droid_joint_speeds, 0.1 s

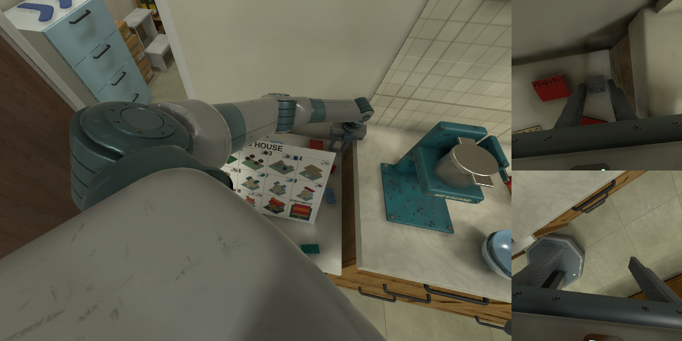R joints 122 65 -136 131 89 -69 61, 443 -360 310, 0 0 -100, 0 -100 0, 128. L joints 56 20 -65 47 52 -72 63, 759 278 30, 11 8 -99, 61 -79 0, 42. Torso joints 830. Base. Head 51 59. Camera 99 52 800, 33 41 -85, 78 -63 0

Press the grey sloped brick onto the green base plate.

[0.00, 0.00, 0.00, 0.00, 0.00, 0.00, 0.00, 0.00, -0.02, -0.02, 0.00, -0.04, -0.01, 0.04, -0.02, 0.67, 0.000, 0.000, 0.000, 0.00, 0.00, 0.00]
